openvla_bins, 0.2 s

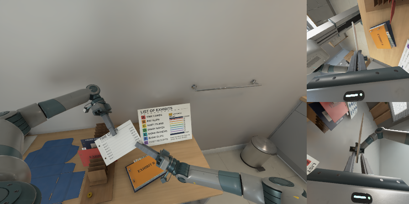R -77 216 623, -87 -49 12, -5 -15 -99, 22. L -205 163 639, 52 84 -16, 5 15 99, 3. Base. Camera 852, 0 -81 -59

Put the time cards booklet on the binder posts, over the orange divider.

128 128 128 128 128 128 0 128 128 128 128 128 128 0 128 128 128
